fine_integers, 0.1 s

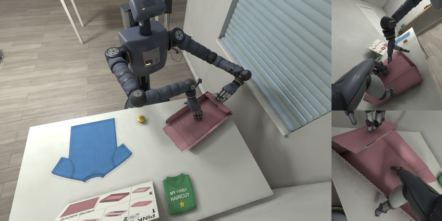R 497 90 800, -24 -6 -97, 95 21 -25, 96, tips 15 -9 124, 25 136 105, 5 150 105, -15 134 109, -37 120 89. L 553 279 859, 5 -47 -88, -8 88 -47, 49, tips 15 -15 124, 21 -79 126, 4 -79 125, -12 -79 122, -28 -81 109. Base. Camera 856 -403 1677, -42 32 -85, 54 84 5
49709,8996,79974,-18578,-23270,2958,9600,1490,-914,12372,2542,13626,10517,536,15019,10502,-1505,13392,10877,-3651,12029,8861,55347,27862,85868,-1396,30216,-7511,4871,1522,-1526,12448,2119,-7893,12573,417,-7900,12526,-1218,-7897,12152,-2767,-8124,10923,0,0,0

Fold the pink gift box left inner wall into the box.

49688,8997,79844,-18534,-23230,3021,9600,1390,-1062,12322,2504,13444,10648,275,13738,11632,-1606,13890,10279,-3651,12013,8882,55405,27910,85817,-1398,30211,-7510,4755,1515,-1518,12446,2096,-7817,12577,416,-7729,12526,-1225,-7942,12147,-2753,-8167,10930,-10,1,-1
